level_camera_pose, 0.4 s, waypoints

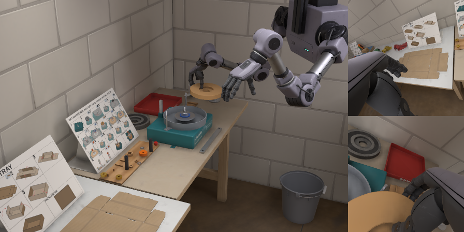R 118 977 2448, 12 98 -14, -68 19 71, 45, tips 15 14 125, 23 74 125, 5 73 125, -12 43 56, -28 40 51. L 233 675 1604, 0 100 0, 96 0 29, 96, tips 15 12 123, 26 -105 124, 5 -106 125, -16 -106 122, -40 -102 103. Base. Camera 1202, -1 43 90, 100 1 0
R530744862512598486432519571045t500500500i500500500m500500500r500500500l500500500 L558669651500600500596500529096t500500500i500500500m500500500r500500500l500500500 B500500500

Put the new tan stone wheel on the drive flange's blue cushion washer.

R517740850511597481447522582030t504540488i498479495m500480493l500499500
